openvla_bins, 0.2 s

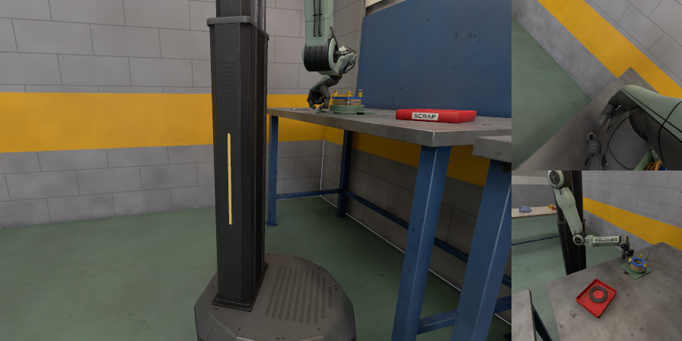R 294 -287 1349, -2 96 28, -51 -25 82, 14, tips 22 33 128, 23 80 130, 8 52 90, -14 49 79. Base. Camera 942, 1 -97 -26

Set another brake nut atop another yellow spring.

128 130 128 128 130 129 32 128 128 128 128 128 128 128 128 128 128 128 128 128 128 128
